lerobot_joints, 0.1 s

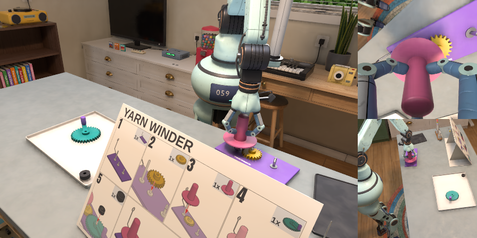R joints -4 36 115 0 24 10, 445 29 74, 1 0 -100, 99 -10 1, 32, tips 0 -24 132, 21 12 132, -21 12 132. Torso joints 317. Base. Camera 1210 -110 515, -88 -8 -47, -11 99 4
{"j1.pos": -3.5, "j2.pos": 36.3, "j3.pos": 114.5, "j4.pos": -0.2, "j5.pos": 24.2, "j6.pos": 9.5, "grip.pos": 23, "thumb_x.pos": 0.0, "thumb_y.pos": -24.2, "thumb_z.pos": 131.5, "index_x.pos": 21.1, "index_y.pos": 12.0, "index_z.pos": 132.0, "middle_x.pos": -20.9, "middle_y.pos": 11.8, "middle_z.pos": 132.2, "t1.pos": 316.6, "forward.pos": 0.0, "left.pos": 0.0, "turn_left.pos": 0.0}

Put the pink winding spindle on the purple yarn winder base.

{"j1.pos": -3.5, "j2.pos": 36.3, "j3.pos": 114.7, "j4.pos": -0.4, "j5.pos": 24.0, "j6.pos": 17.6, "grip.pos": 12, "thumb_x.pos": 0.0, "thumb_y.pos": -17.7, "thumb_z.pos": 128.0, "index_x.pos": 10.2, "index_y.pos": 5.7, "index_z.pos": 126.0, "middle_x.pos": -9.9, "middle_y.pos": 5.6, "middle_z.pos": 126.2, "t1.pos": 316.5, "forward.pos": -0.2, "left.pos": 0.0, "turn_left.pos": 0.0}
